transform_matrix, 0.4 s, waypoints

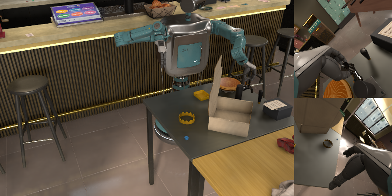R 426 -330 270, 0 0 -100, 97 -26 0, 96, tips 15 -12 123, 21 106 124, 4 106 125. L 632 190 146, 1 -1 -100, 7 -100 1, 27, tips 14 -25 124, 24 -66 125, 7 -67 125. Base. Camera 2015 -948 997, -82 26 -50, 32 95 -3
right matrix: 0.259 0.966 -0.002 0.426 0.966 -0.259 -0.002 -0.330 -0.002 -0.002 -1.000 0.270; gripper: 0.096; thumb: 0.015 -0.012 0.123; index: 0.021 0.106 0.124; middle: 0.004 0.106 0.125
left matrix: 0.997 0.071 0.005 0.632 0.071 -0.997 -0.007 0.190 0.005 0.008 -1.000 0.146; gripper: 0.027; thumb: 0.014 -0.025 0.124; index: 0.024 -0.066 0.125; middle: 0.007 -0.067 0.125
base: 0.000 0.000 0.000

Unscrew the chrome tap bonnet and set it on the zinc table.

right matrix: 0.259 0.966 -0.002 0.426 0.966 -0.259 -0.002 -0.330 -0.002 -0.001 -1.000 0.270
left matrix: 0.997 0.072 0.005 0.633 0.072 -0.997 -0.008 0.191 0.004 0.008 -1.000 0.149; gripper: 0.028; thumb: 0.015 -0.023 0.124; index: 0.024 -0.067 0.125; middle: 0.006 -0.068 0.125
